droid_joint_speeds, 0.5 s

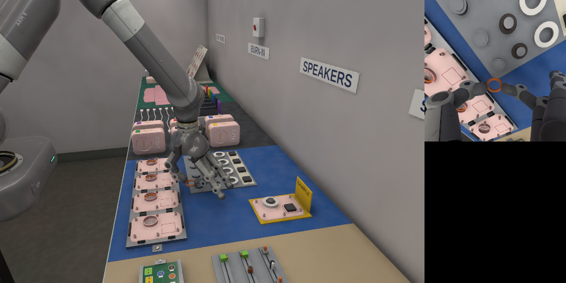R joints -41 37 -36 117 24 44 9, 528 84 839, 0 0 -100, 77 -64 0, 25, tips 0 -27 158, 30 114 166, 0 22 160, -30 114 165. Torso joints 731. Base. Camera 419 -644 1307, 22 89 -41, 97 -25 -2

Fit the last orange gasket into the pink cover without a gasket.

[0.20, -0.32, -0.03, 0.54, 0.05, -0.33, -0.28, 0.93, 0.000, 0.000, 0.000, 0.000, 0.000, 0.000, 0.000, 0.000, 0.000, 0.000, 0.000, 0.000, 0.000, 0.000, 0.000, 0.000]
